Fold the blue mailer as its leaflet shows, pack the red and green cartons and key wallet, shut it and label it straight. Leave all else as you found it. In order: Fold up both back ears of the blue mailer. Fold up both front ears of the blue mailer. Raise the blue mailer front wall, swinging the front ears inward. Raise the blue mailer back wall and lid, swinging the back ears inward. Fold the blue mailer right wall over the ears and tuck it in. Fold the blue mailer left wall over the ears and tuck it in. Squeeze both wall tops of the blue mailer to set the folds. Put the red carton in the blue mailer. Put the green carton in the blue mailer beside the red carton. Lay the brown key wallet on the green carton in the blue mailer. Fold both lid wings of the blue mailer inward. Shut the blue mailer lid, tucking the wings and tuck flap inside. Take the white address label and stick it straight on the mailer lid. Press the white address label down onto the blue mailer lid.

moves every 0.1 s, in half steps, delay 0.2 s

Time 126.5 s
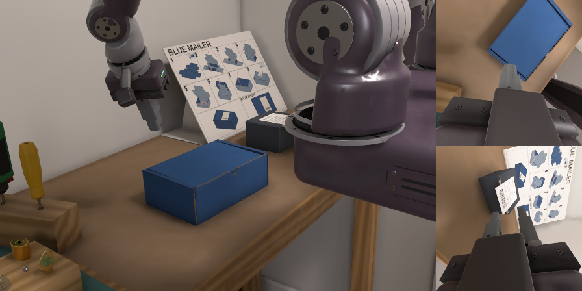C520 R564573530429542557467409527033e606480498 L469560459516589542597493478000e498459404

R503498496
hold
hold
hold
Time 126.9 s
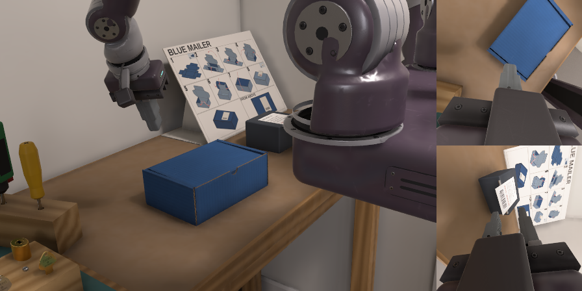C520 R564573530430543557467410527033e606480498 L469560459516589542597493478000e498459404

R488524515500498500497
R474550531500498500497
R464556540
R462548539
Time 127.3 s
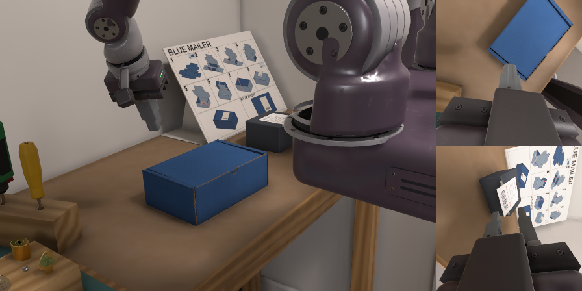C520 R561579533429542556467409527030e603486501 L469559459516589542597493478000e498459404

R465530532
R469514522
R476504517
R482502514
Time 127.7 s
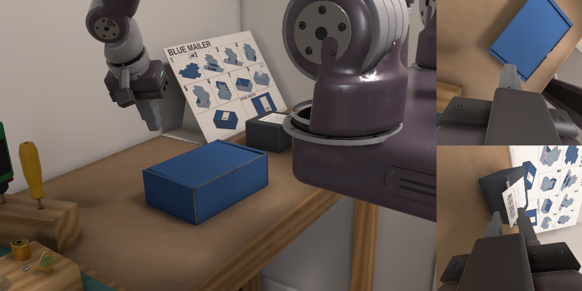C520 R553586541429542556467409527030e595493505 L469560459516589542597493478000e498459404

R489500507
hold
hold
R502498498500500500470
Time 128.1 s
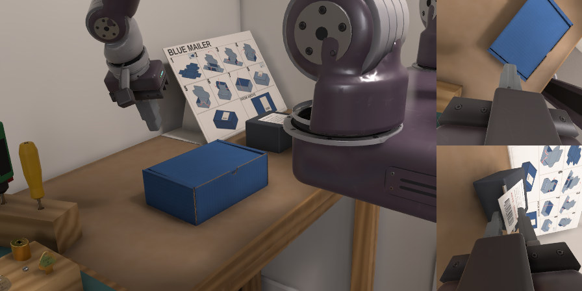C520 R550587543429543556467410527030e593494505 L469560459516589542597493478000e498459404

hold
hold
hold
hold
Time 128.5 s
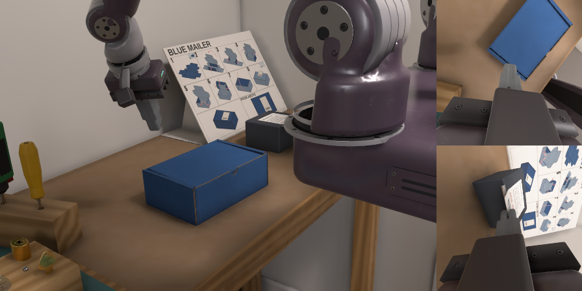C520 R550585543428541556467409525001e593494505 L469559459516589542597493478000e498459404

hold
hold
R500488502
R497468504
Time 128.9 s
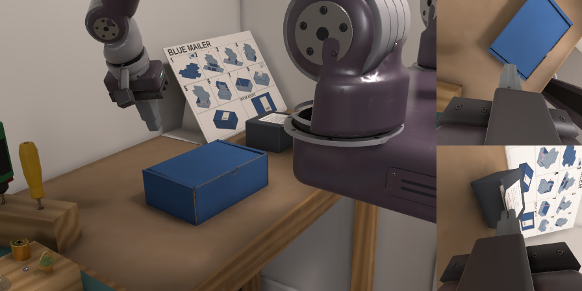C520 R550585543428540556468409524000e593494505 L469560459516589542597493478000e498459404

R495452503
R496448501
R500446500
R500448498
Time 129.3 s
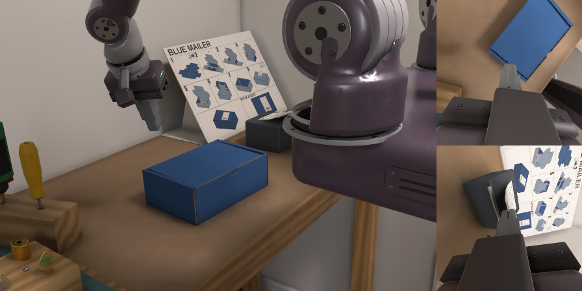C520 R549577544429543556467410527000e592484502 L469560459516589542597493478000e498459404

R503450496
R503452496
R502470498
hold
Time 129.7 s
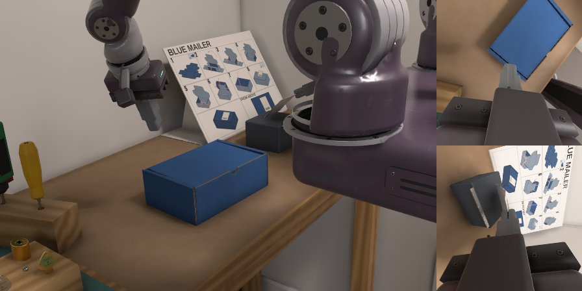C520 R550566543429543556467410527000e593474498 L469560459516589542597493478000e498459404

R500498498
hold
hold
hold
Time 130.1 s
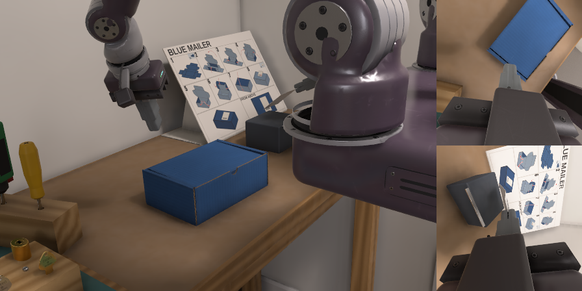C520 R550565543429543556467410527000e593473497 L469560459516589542597493478000e498459404

R475494460502502500500
R450490423502504500500
R440490405500506500500
R441492403500506500500
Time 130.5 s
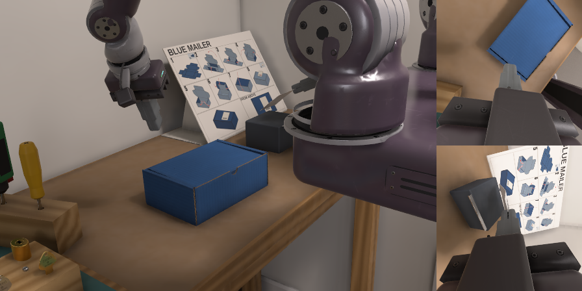C520 R545564536430542557467409527000e588472493 L469560459516589542597493478000e498459404

R440492407500504500500
R440494409500504500500
R439496411500504500500
R437498411502504500500
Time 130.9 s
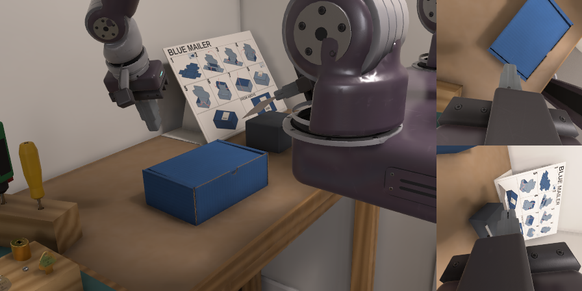C520 R531563515433543560468410529000e571470480 L469560459516589542597493478000e498459404

R433498412
R431500414
R429502416
R429506416
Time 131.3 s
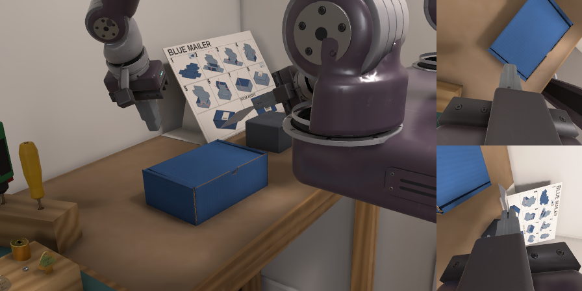C520 R516563496434542562469409529000e556470460 L469560459516589542597493478000e498459404

R429506416
R434504420
R460502450
R488500482
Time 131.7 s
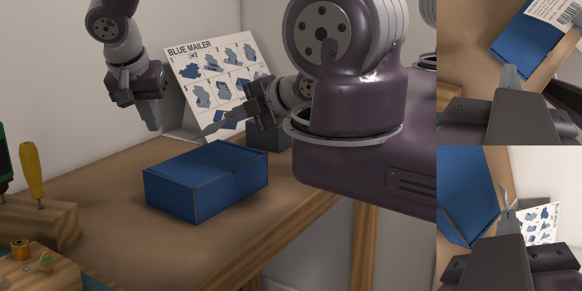C520 R501564479434542562469409529000e548472442 L469560459516589542597493478000e498459404

hold
hold
hold
hold
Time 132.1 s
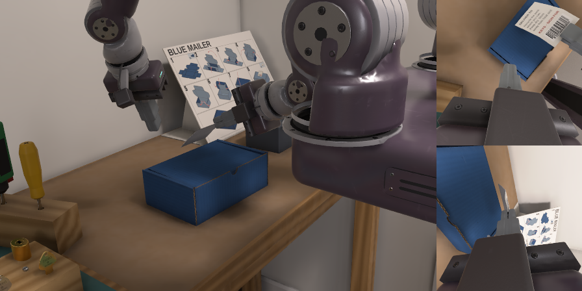C520 R499565476434542562469409529000e548473441 L469560459516589542597493478000e498459404

R502498502
hold
hold
hold
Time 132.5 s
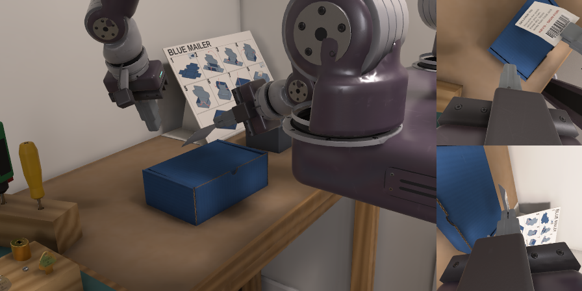C520 R499565477434542562469409529000e548473441 L469560459516589542597493478000e498459404

R506512501 L524508519501516504500
R508526501 L545518538501532506500
R508534501 L552522545499538506500
R506532499 L552522545499538504500
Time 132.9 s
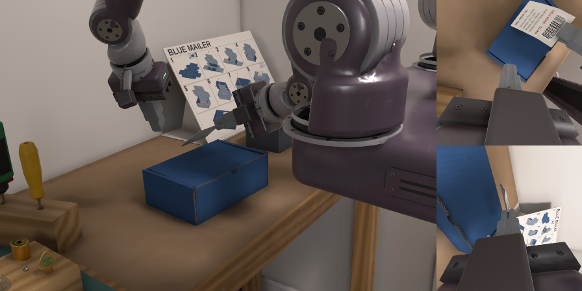C520 R500568477434542562469409529000e546475441 L473562463519589541594495466000e499460407

R509532495 L553522543501540504500
R509530493 L551522541501538504500
R509530491 L551526541501532504500
R511530493 L547532541501524504500
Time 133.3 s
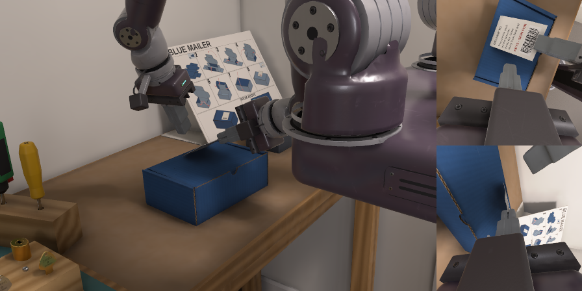C520 R501575476434542562469409529000e544482440 L484567473527590533580498441000e500466416

R511530493 L539540538502514502500
R507528495 L532544531
R505518497 L518528517
L505508505
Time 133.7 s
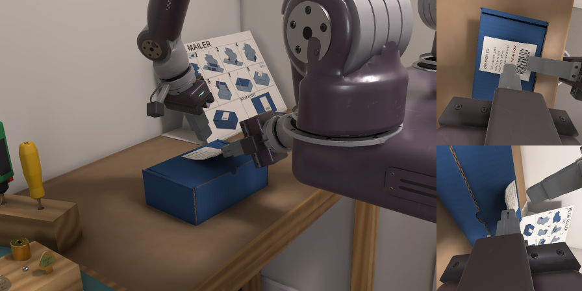C520 R502582475434542562469409529000e542489439 L493576481529591530573500431000e502473424

hold
L502498498
hold
hold
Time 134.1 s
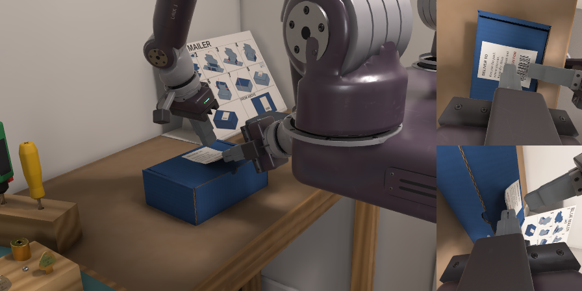C520 R502583475434542562469409529000e542490439 L493577482529591531573500432000e503474425

L509518507
L516536514
L513536510
R502498498500500500510 L504524503
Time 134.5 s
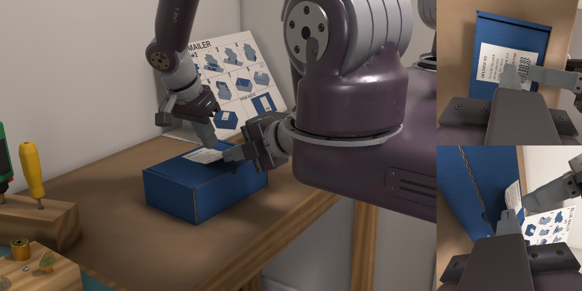C520 R502583475434542562469409529000e542490439 L495581483529591531573500432000e503477427

R502498498500500500509 L502520498
R502496498 L502518498
hold
R504496499498500498500 L502510498
